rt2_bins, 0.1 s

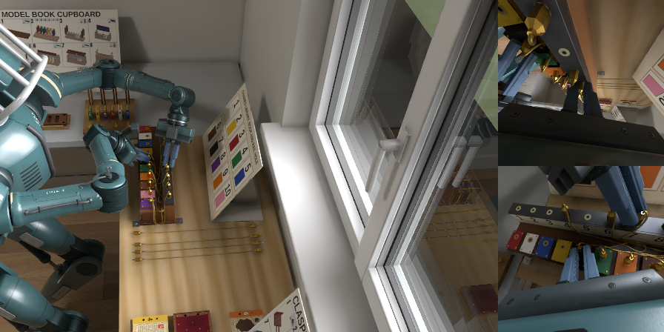R 360 253 90, 58 41 -70, 57 -82 -2, 10. L 441 207 114, -15 -62 -77, 97 -24 1, 10. Base. Camera 601 -1062 1349, 5 72 -69, 100 1 8

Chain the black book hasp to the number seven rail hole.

0 128 128 128 128 128 128 197 128 128 128 127 128 128 196 128 128 128
